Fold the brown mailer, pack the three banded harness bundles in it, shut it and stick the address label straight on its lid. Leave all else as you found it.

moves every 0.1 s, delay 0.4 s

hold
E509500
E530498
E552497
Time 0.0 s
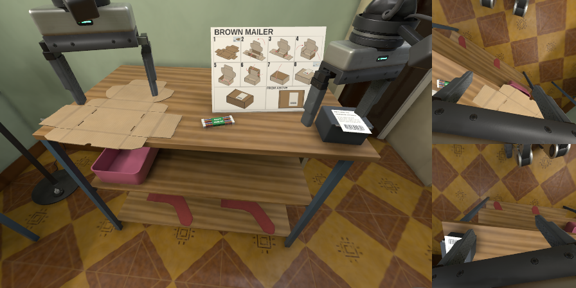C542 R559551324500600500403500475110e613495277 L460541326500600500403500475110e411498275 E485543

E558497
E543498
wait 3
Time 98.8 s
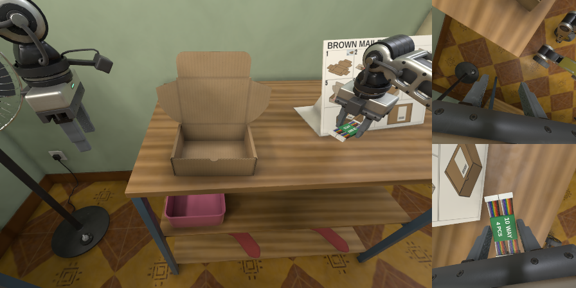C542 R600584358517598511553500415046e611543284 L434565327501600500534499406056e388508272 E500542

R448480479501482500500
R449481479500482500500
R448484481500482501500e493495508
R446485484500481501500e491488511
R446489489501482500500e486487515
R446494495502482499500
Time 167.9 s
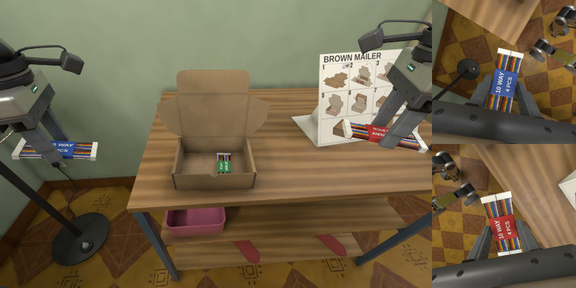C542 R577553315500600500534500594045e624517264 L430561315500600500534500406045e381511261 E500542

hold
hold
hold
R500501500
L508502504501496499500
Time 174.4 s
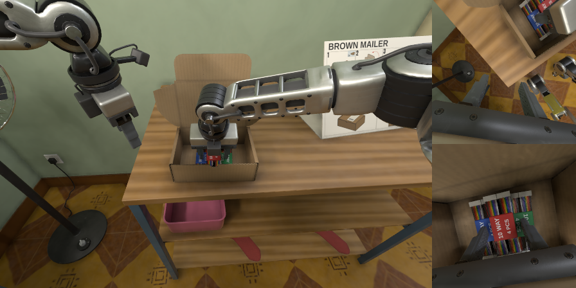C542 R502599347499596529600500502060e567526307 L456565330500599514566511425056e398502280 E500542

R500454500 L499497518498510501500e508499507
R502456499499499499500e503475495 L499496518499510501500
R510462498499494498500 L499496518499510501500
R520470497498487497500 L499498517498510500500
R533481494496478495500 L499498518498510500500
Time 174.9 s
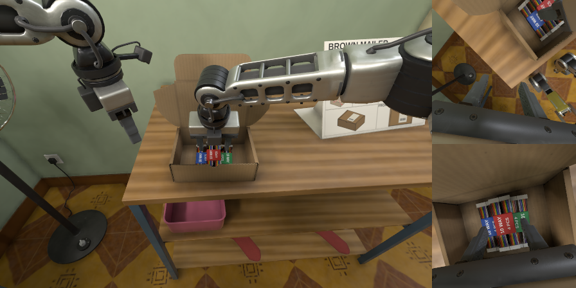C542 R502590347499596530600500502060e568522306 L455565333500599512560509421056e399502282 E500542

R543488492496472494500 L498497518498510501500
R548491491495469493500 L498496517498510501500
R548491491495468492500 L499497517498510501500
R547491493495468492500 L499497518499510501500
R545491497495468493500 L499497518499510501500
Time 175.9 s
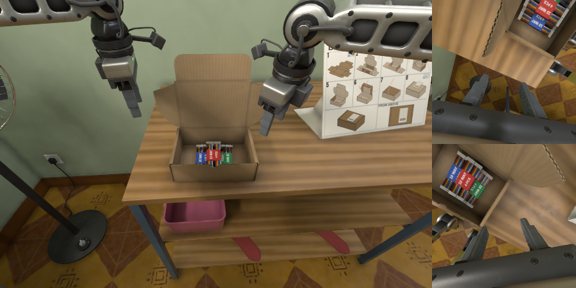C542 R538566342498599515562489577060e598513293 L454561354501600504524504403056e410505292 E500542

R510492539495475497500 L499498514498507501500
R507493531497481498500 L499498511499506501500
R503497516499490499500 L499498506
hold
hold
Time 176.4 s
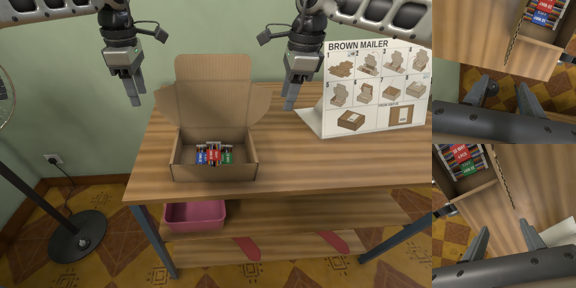C542 R549561361499600502512498599057e590514298 L453560363500600500506500400056e419508298 E500542

hold
R485501499500500500500 L514501500
R471502498 L529502499
R466502498 L535503498
R470502498 L531503499
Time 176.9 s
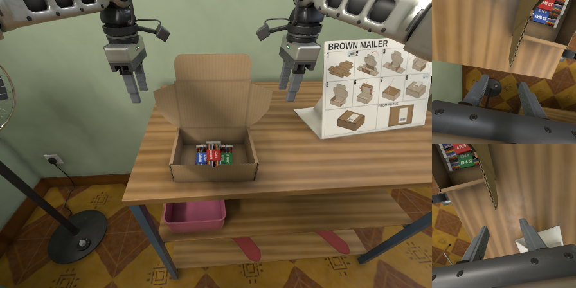C542 R550559367500600500499500600057e580515302 L453559365500600500502500400056e423509300 E500542

R478501498 L522501500
R488501500500500500460 L513500500500500499460
R495500500500500500460 L505500500500500499460
R498500500500500500460 L501500500500500500460
R500500500500500500483 L500500500500500500476
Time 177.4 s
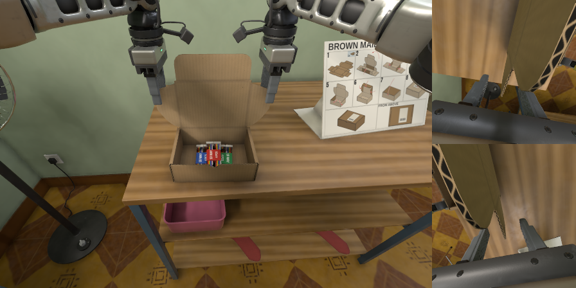C542 R537560366500600500499500600057e573515304 L466560365500600500502500400056e431509302 E500542

hold
L500500500
R501500499500501500500 L500500499500499500500
R501500496500509500500 L500500496500491500500
R500500492500519500500 L501500492500481500500e494492496
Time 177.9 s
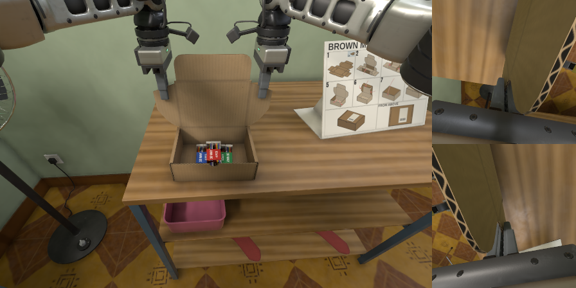C542 R534560366500600500498500600002e570515305 L469560365500600500502500400002e433509303 E500542

R499500490500528500500e510494496 L502500490500472500500
R497500490500535500500 L503500489500465500500
R495500490500541500500 L505500490500459500500
R493500490500544500500 L507500490499455500500
R491500491500545500500 L509500491499454500500
R490500492500545500500 L510500493499455500500
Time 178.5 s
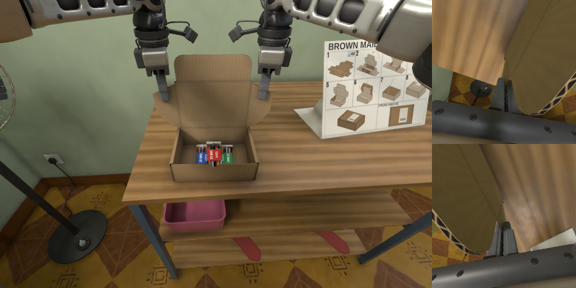C542 R534560364500600500518500598002e574514304 L470560363500600500521500402002e430507301 E500542

R489500494500544500500 L511500495500457500500
R489500496500541500500 L511500496500459500500e510491499
R491500498500534500500 L510500498499466500500
R493500499500526500500 L508500499500475500500
R496501498503514500500 L504500498503486500500
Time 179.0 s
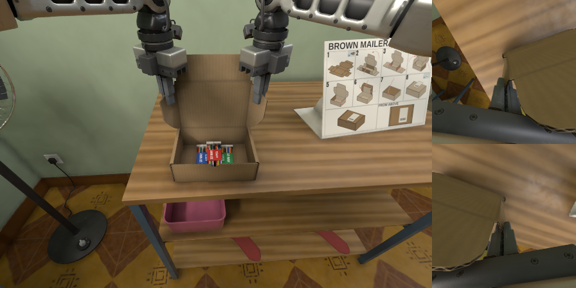C542 R530560358500600500587500549002e576511303 L474560357500600500589500455002e430503300 E500542

R498502495507504500500 L501502494507495500500
R500505489514501500500 L500505489513499501500
R501508484520500500500e533488485 L500508484520500501500
R501512480525500500500 L500512481524500501500
R501515479527500500500 L500515479527500501500e482484481
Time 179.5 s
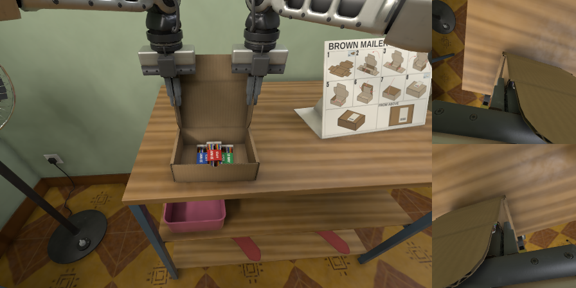C542 R526560356500600502600500495002e574510302 L478560356500600502600500508002e433499299 E500542

R501518480527500500500 L500518480527500501500e490490488
R501520482527500500500 L499520482527500501500e502493496
R500520485526501501500 L499521485525500501500e506505507
R500519489524501501500 L500520488524499500500e503524518
R500516493519500501500 L501517492519499499500e500532521
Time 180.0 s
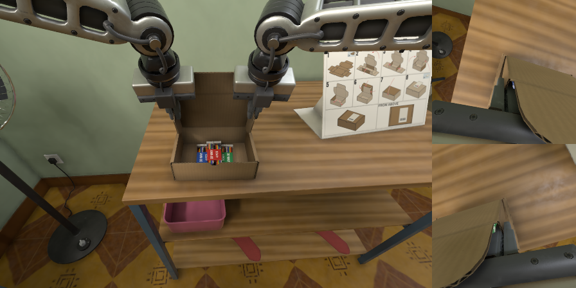C542 R526565348500591541600502495002e590505295 L478565347499591541600498508002e421490289 E500542

R500510496512500501500 L501511496512500499500e499526515
R499504498506500500500 L501506498506500500500e499515509
R499501500502500499500 L500502499502501501500
R500500500500499499500
hold
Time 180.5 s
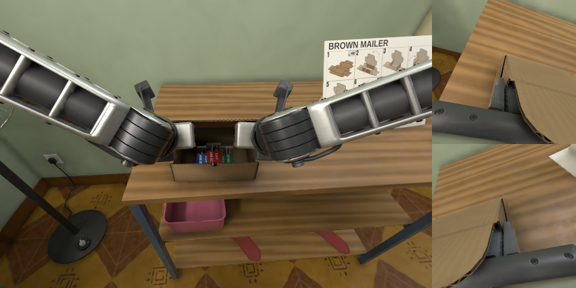C542 R526575341499565576600505498002e592510296 L478575340498565576600496506002e423496294 E500542

hold
hold
hold
R499499498500500500510
R501493484499500499509
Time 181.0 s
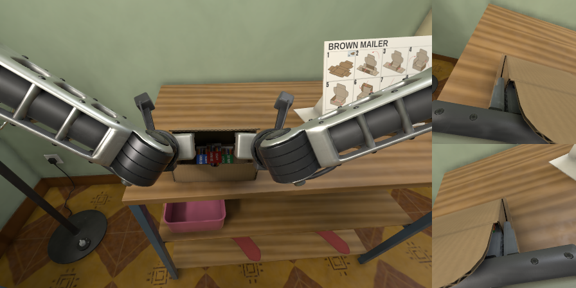C542 R526577340498559581600504499002e591512297 L478577339498559581600496505002e422500296 E500542

R505487471497499499512
R523490479489498503500
R539496494481498509500
R544498502478498512500e562503444
R538495503478499514509
R522492501477502521500
R507490499476505526505
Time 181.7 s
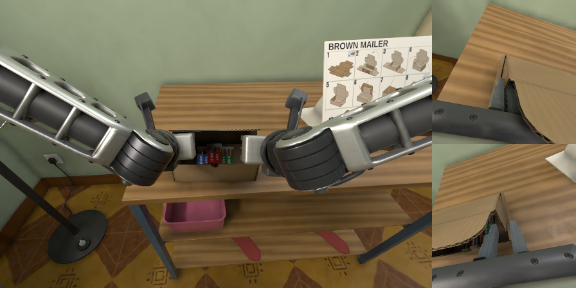C542 R530573332497565576600505500022e599509292 L478577339499559581600496505002e423500296 E500542

R499488499476506528500
R496487498475506529500
R495487497475506529500
R493487497476505530506
R490488497479502532500
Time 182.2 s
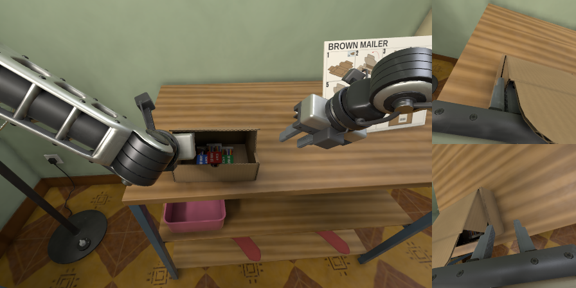C542 R546570332470585544592538490036e621513268 L478577339499559581600496505002e422500296 E500542

R487489496484499534500
R485491495487497536500
R485492494489497537508
R485493494489497537500
R487494495490497535500e494525510
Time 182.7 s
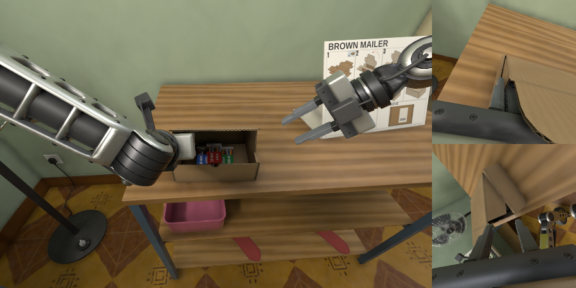C542 R542563331427567513557570458042e625522266 L478577339499559581600496505002e422500296 E500542

R492496497494498522500
R497498499498499508500
hold
hold
hold
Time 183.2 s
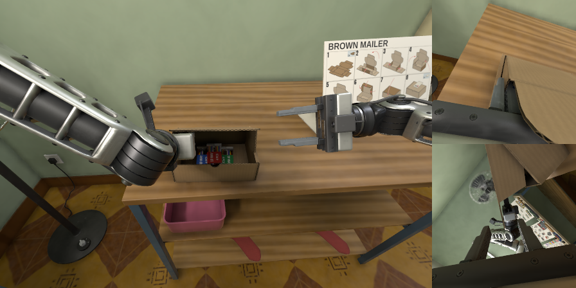C542 R535559328400507499506581442050e624537268 L478577339498559581600496505002e422500296 E500542

hold
R499500499
hold
R499501500
hold
R500500500
hold
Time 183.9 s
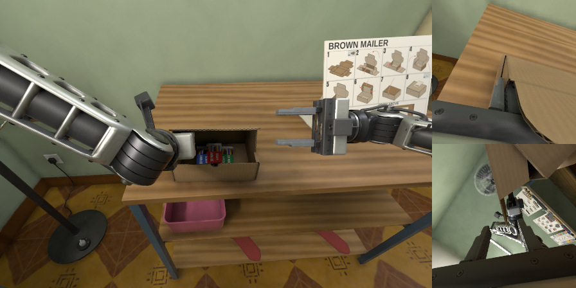C542 R534558328400500498501581441050e623538269 L478577339498559581600496505002e422499296 E500542

R494505505
R484513515501499500500
R474515518
R468510512
R473504504
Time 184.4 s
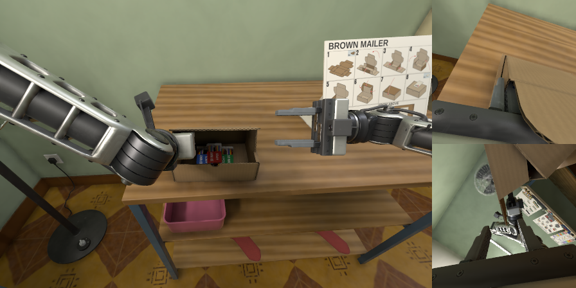C542 R534558328400500498501581441050e623538269 L478577339498559581600496505002e422499296 E500542

R487499498
R497496494
R499495493
R499495494
R499496494
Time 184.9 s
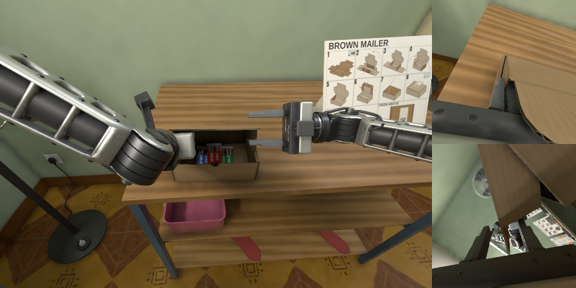C542 R520563334400500497502581442050e616542279 L478577339498559581600496505002e422499296 E500542

R499496494
R499495494 L500500499500499500500
R498495493 L500497491499499500510
R498495493 L501491476499500500509
R499496495500500500460 L492488475496502499510
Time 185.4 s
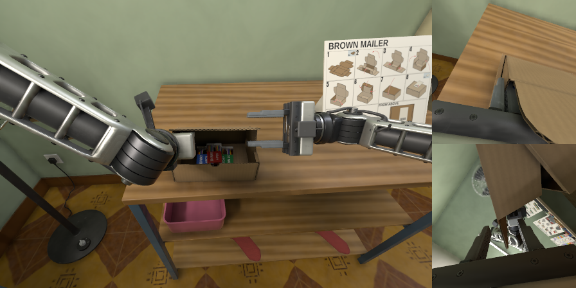C542 R520561330400500498501581442050e617541277 L478577339498559581600496505002e422499296 E500542

R500499498500500500460 L478492486492505497500e453498475
R500501499500500500470 L467497497488506493500e432509461
L462499504485507490500e427520449
L463499507483508488512e433530445
L464498510482507486500e450533451
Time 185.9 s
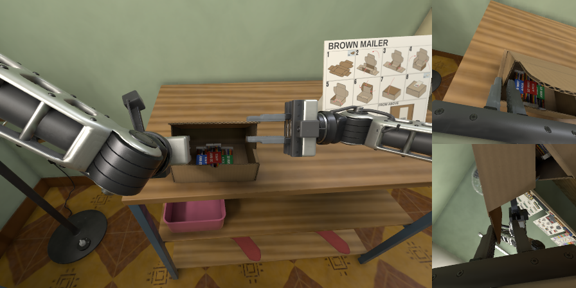C542 R519558327400500498501581442015e619540275 L475573331500563578600496503022e419497293 E500542

L472497509486506488500e469527465
L487497505493504494500e488512485
R500500500
L500500500500500500500
hold
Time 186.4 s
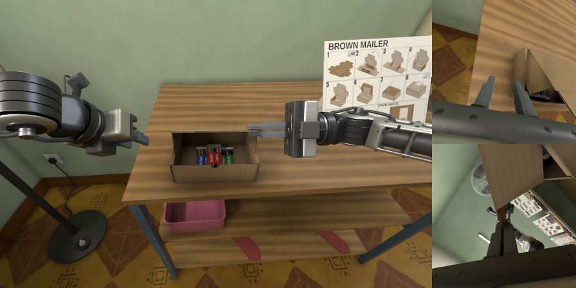C542 R519559327400500498502581442002e619540275 L456572334524580555596474495034e385509268 E500542

hold
hold
R500505498508500501500 L497500511489502498500e506500511
R500509495516500501500 L495500521479504496500e512503524
R500513493519500501500 L498499525475505494504e517505532
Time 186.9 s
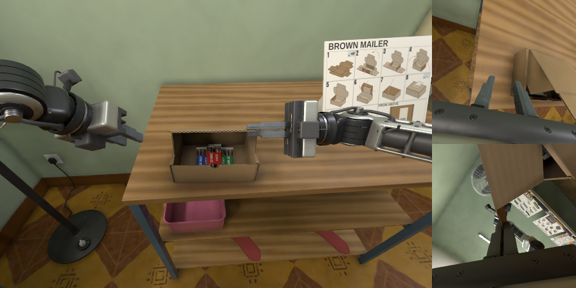C542 R519559327400500498502581442002e619540275 L454572335529581552595470494034e382512264 E500542

R500517492523499501500 L500499524475506494500
R500521491527499501500 L501498523475506494500
R500523491530500501500 L507498526482505493508
R501526492532500501500 L516500530494502493500
R501526494529500501500 L522502533502500493504
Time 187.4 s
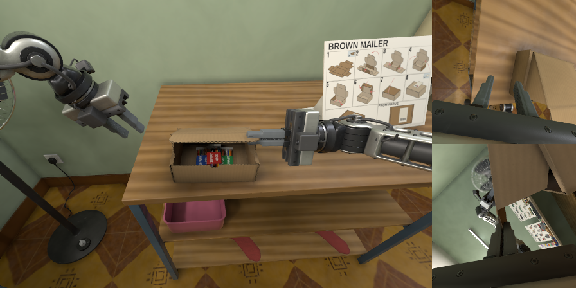C542 R519562325400500498501591458002e620543274 L452572342535589528593464498037e386513272 E500542

R500523496522500501500e497513498 L526503534504500493500
R500516498515500501500e498506500 L528505530504500494500
R500508499508500500500e499503500 L530506525503500495500
R500500501508500500500e499502500 L531506518503499497500
R500494505515500501500 L531506512502499498500
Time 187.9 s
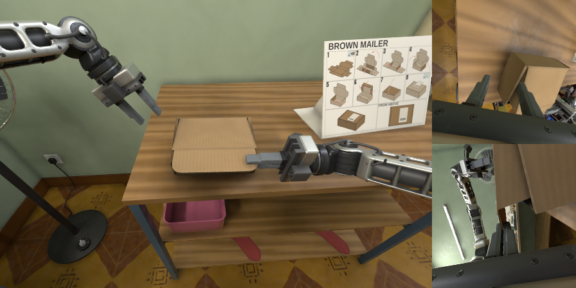C542 R519575321400500497500599511002e619552271 L459571357547588503588453501050e402517290 E500542

R500488509521500501500 L531505508
R499483513523500501500 L532507505500500500500
R498479517523500501500 L535508501
R496479519522499502500 L540508497
R494482522519500502500 L543509493
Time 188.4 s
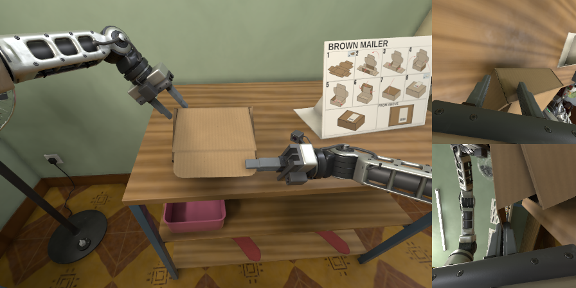C542 R519578321400500497499592539002e618554271 L477575370555583507584445499050e415522300 E500542

R493486522514501502500 L543511491
R493489518509501502500 L537512489
R491493513505500502500 L530515485
R490494508495499502500 L526518482
R489492503482498502500 L524520482
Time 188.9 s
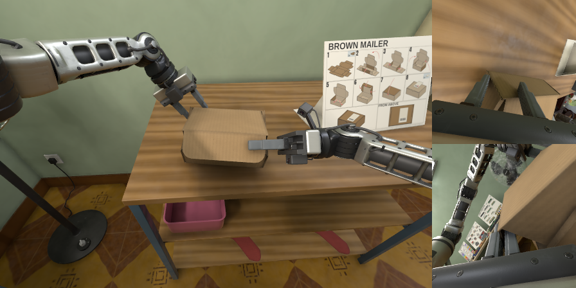C542 R521569328400501497499570571006e617553273 L490579374551585511586448502053e427524304 E500542

R489490499470497502500e496491510 L522515483
R490490496462496502500e496489511 L519508486
R490489495461494503500e495491511 L517500489
R492490496466494503500
R493494498477496502517
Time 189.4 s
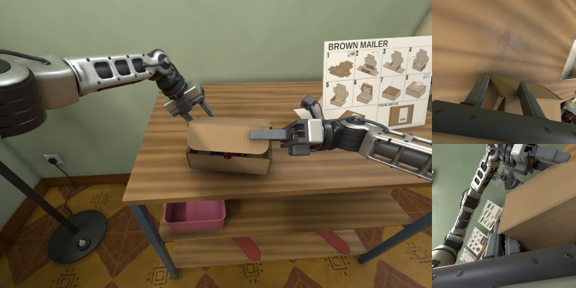C542 R521565331400502502503579561006e618551273 L494589374551585511586448502053e432529306 E500542

R494498500489497502500
hold
hold
R499500493499499501500
R499499482497499501500
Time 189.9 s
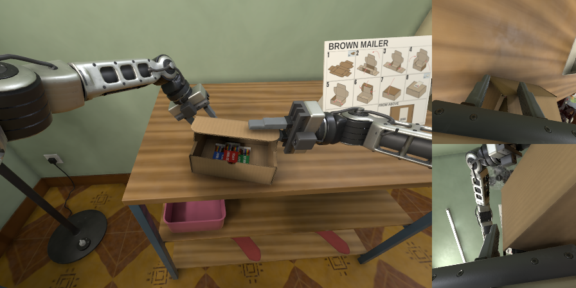C542 R520560329400502500502599511020e619544274 L498590372553584508585447499052e433530306 E500542

R500499475496499501500
R501499473496499501500
R501497478504498496500
R499493486519497489500
R498491491528496485500
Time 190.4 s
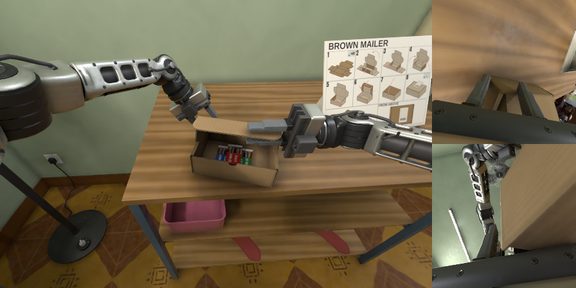C542 R519560326400501498500600507024e620545273 L499589371554584507584446498050e433531306 E500542

R498491493530495483500
R498490494531495483492
R499490495531495483500e502477499
R499491496530495483494e501476499 Le500499499
R498492498530495483500
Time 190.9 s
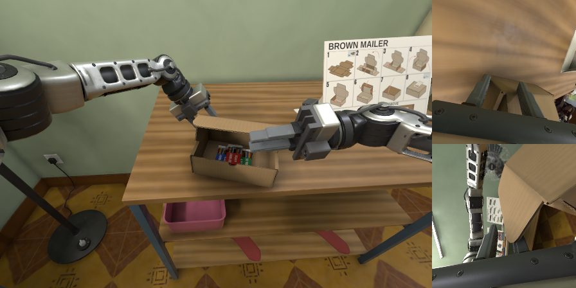C542 R519557316402518496516593534024e624539268 L499589371555584507584445498050e433531306 E500542

R494494503530495483500
R489495509530495483500
R483497516530495483490
R478499523530496482500
R476501527530496482500e471469528
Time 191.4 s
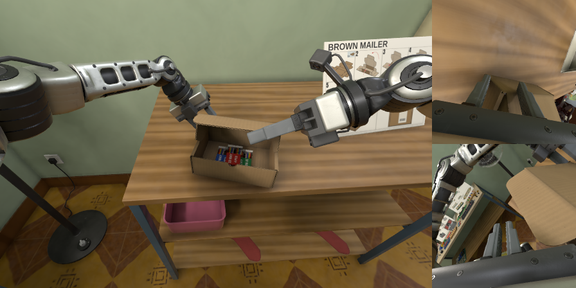C542 R517553314413549507534549580009e624528268 L499590371554584507584446498050e433531306 E500542

R476501528531496483500
R482500522524497487500
R491499511511499494500
hold
R501500500500500500500
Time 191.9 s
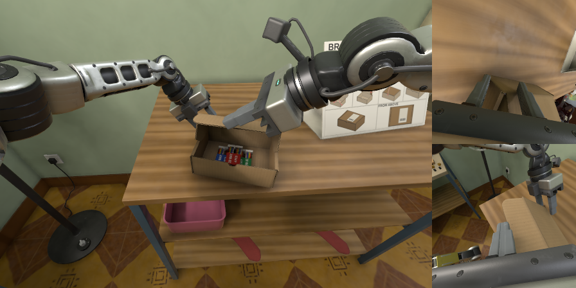C542 R508552323429564530534492594000e614514280 L499590371554584507584446498050e433531306 E500542

hold
hold
R499501500 L498500500 B500500499
R498501500500499500500 L497500500500499500500 B500500497
R497500500 L496500500 B500500493
R496500500500499500500 L495500500500499500500 B500500489
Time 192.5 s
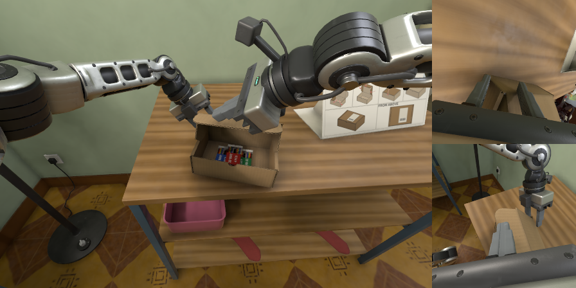C542 R503551329436564542528468591000e607509285 L499589371554584507584446498050e433531306 E500542

R495500500500499500500 L493500500500499500500 B500500486
R493500500500498500500 L490500499500498500500 B500500483
R491500500500498500500 L488500499500497500500 B500500481
R490500500500497500500 L485500499500497500500 B500500480
R488500499500497500500 L483500499500497500500 B500500479
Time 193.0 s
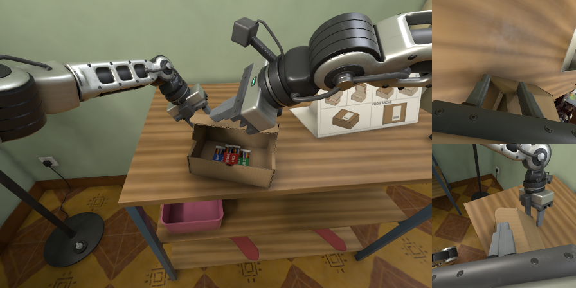C542 R502552329435564541527468591000e606509286 L497589371554584508584445499050e431530306 E500542

R486500499500496500500 L481500498500497500500 B500500479
R486500499500496500500 L481500498500496500500e485494495 B500500479
R486500498500496500500 L481501498500496500500 B500500481
R486499499500496500500e489496506 L481500497500497500500 B500500483
R487500499500497500500 L481500497500497500500 B500500486
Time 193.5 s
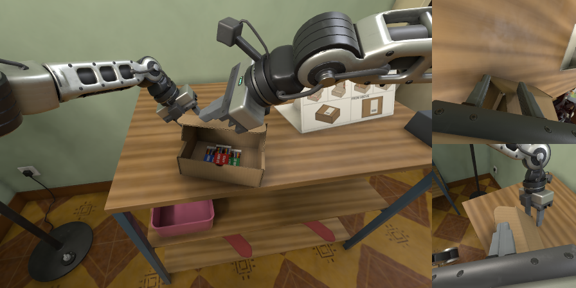C542 R496552329433564538522468592000e602509290 L489589371554584511584446504050e424529303 E500542

R488500498500497500500 L484500498500497500500 B500500489
R490500498500497500500 L487500498500497500500 B500500493
R492500499 L489500498500498500500 B500500496
R494500499500499500500 L490500498500498500500
R495500499500499500500 L493500498
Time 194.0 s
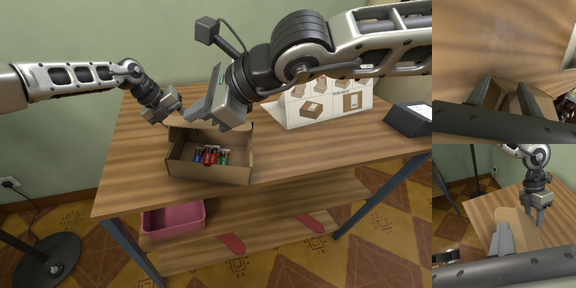C542 R488551328431564533516468594000e596508293 L478589369553584515583446510050e415527300 E500542

R497500500500499500500 L495500499
R498500500 L497501500
L499501500499499500500
hold
L500500500500500500500
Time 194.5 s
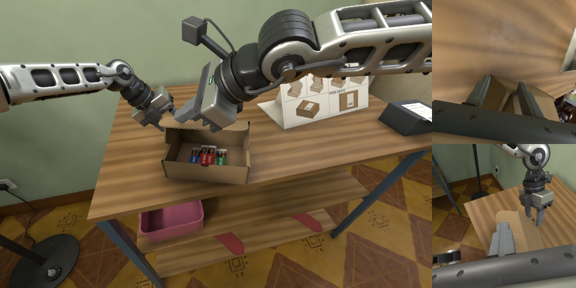C542 R485551328430564531513469594000e593508295 L474589368552583517583445512051e411526298 E500542

hold
hold
R508500501500505500500 L500500510
R517500502500511500500 L501500520
R521500502500513500500 L510500517500503500500
R520499502500513500500 L519500509500507500500
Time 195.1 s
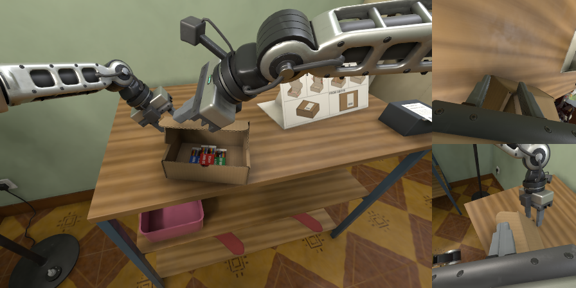C542 R484551328430564531512469594000e593508295 L473589368552584516583445513050e410526298 E500542

R520500502500513500500 L528500502500509500500
R519500502500512500500 L533499498500511500500
R512500501500507500500 L536499495501512500500
L535500494501511500500
L529500494500510501500
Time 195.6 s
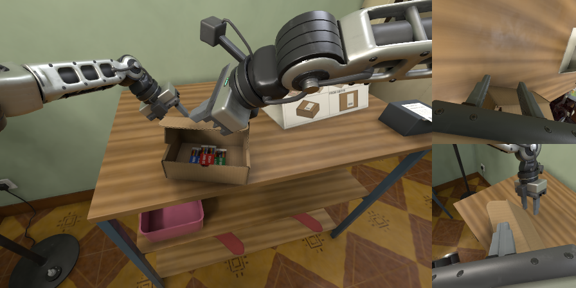C542 R493551329438564544531469590000e597507291 L478589375554584513583445507050e420530302 E500542

R499500500500500500500 L523500493500508500500
L514500495500504500500
hold
L500500500500500500500
L499500500
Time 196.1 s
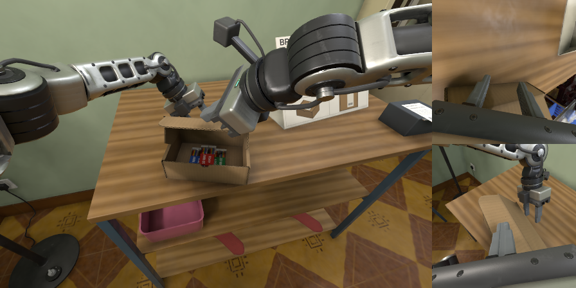C542 R498551329442564550539469587000e600507289 L496589372554584502584446490050e434532307 E500542

hold
hold
R501500500
hold
hold
hold
